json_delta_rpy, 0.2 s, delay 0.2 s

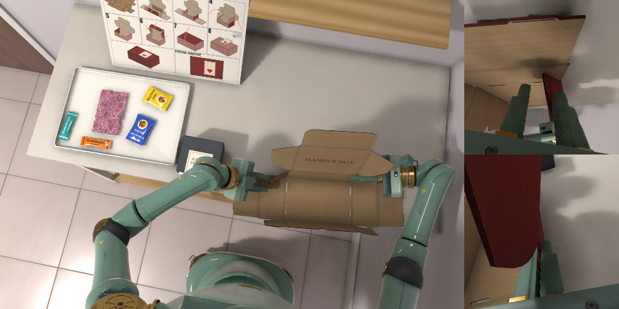R 502 -252 858, -12 93 -36, 99 9 -9, 2. L 438 3 842, 11 -77 -63, 97 -6 25, 26. Base. Camera 273 60 1923, 21 5 -98, 18 -98 -1

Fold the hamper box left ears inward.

{"right": {"grip": 0.00}, "left": {"position": {"x": 6.7, "y": 1.9, "z": 3.0}, "rotation": {"roll": 5.4, "pitch": -12.1, "yaw": -8.0}, "grip": 0.11}}
